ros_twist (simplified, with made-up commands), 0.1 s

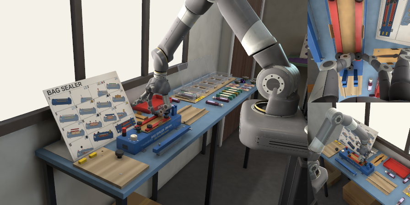R 551 -227 79, 7 -2 -100, 94 -33 7, 19, tips 0 -23 176, 30 120 161, 0 19 178, -30 121 160. Base. Camera 196 1032 595, 27 -90 -34, -96 -29 3

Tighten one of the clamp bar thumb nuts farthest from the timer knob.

twist: {linear: {x: 0.000, y: 0.000, z: 0.000}, angular: {x: 0.00, y: 0.00, z: 0.00}}
gripper: {position: 0.002}
thumb: {thumb_x: 0.000, thumb_y: 0.042, thumb_z: -0.024}
index: {index_x: 0.000, index_y: -0.034, index_z: 0.031}
middle: {middle_x: 0.000, middle_y: -0.055, middle_z: -0.046}
ring: {ring_x: 0.000, ring_y: -0.032, ring_z: 0.029}
cmd_vel: {linear: {x: 0.000, y: 0.000}, angular: {z: 0.00}}
